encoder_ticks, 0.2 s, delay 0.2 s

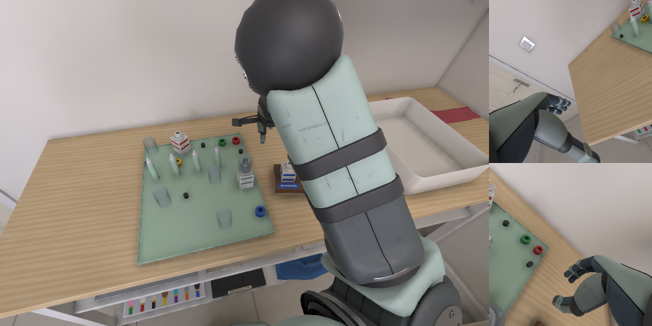R joints 142 -8 -30 110 -10 -1 25, 527 -372 137, 1 -1 -100, 83 -56 1, 34, tips 13 16 104, 20 63 105, 5 62 106, -8 34 55. L joints 158 -8 -42 124 -39 -5 -15, 457 326 204, 0 0 -100, -100 0 0, 81, tips 13 10 103, 18 -89 104, 3 -89 105, -11 -90 102. Torso joints 667. Base. Head -33 48. Camera 120 -43 598, 56 -36 -75, -54 -84 0
3661,1961,1710,3304,1931,2041,2333,34,13,16,104,20,63,105,5,62,106,-8,34,55,3845,1957,1571,3457,1604,1987,1880,81,13,10,103,18,-89,104,3,-89,105,-11,-90,102,667,0,0,2048,1674,2599

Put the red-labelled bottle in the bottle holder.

3586,1926,1772,3117,1897,1968,2327,33,13,17,104,20,63,105,5,63,106,-8,34,55,3845,1957,1571,3458,1604,1987,1880,81,13,10,103,18,-89,104,3,-89,105,-11,-90,102,667,0,0,2048,1674,2599
